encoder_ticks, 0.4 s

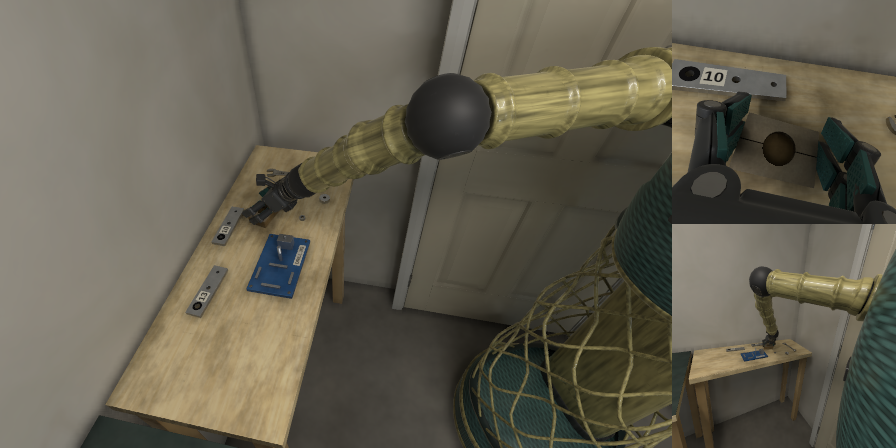R joints 98 -10 -42 87 157 -20 77, 882 -567 37, 56 -45 -70, -62 -79 0, 79. Torso joints 834. Base. Camera 849 262 819, -16 -66 -73, -97 24 -1
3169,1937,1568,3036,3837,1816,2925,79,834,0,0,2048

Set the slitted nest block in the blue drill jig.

3190,1937,1573,3050,3825,1818,2924,68,834,0,0,2048
